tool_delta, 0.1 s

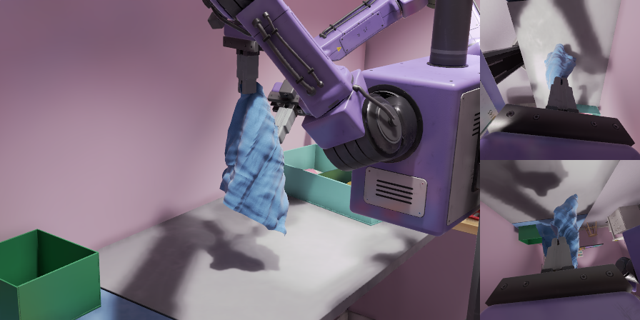R 85 363 1393, -37 66 -65, 87 0 -50, 2. L 19 244 1304, 0 100 0, -62 0 78, 2. Base. Camera 625, 1 29 96, 100 -2 0

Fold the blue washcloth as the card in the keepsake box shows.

R508504489501509502498 L498499509500500480498 B500500500
